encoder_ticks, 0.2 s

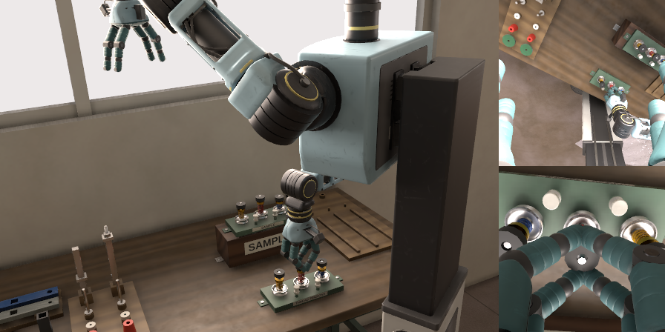R joints 15 26 -78 113 20 -90 13, 213 -37 85, -1 0 -100, 41 91 0, 0, tips 19 -3 130, 19 3 129, -19 4 130, -19 -2 129. L joints 131 5 -128 43 -40 101 -62, 559 116 606, 0 0 -100, 0 -100 0, 112, tips 19 66 131, 19 -66 131, -19 -66 131, -19 66 131. Torso joints 832. Base. Camera -323 847 777, 57 -73 -37, -80 -59 -5
2215,2347,1163,3333,2275,1022,2191,0,19,-3,130,19,3,129,-19,4,130,-19,-2,129,3540,2107,587,2535,1596,3200,1345,112,19,66,131,19,-66,131,-19,-66,131,-19,66,131,832,0,0,2048

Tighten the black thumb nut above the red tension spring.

2159,2333,1214,3334,2232,1005,2362,0,18,6,125,19,-12,121,-19,-11,122,-19,11,122,3540,2107,587,2535,1596,3199,1345,112,19,66,131,19,-66,131,-19,-66,131,-19,66,131,832,0,0,2048
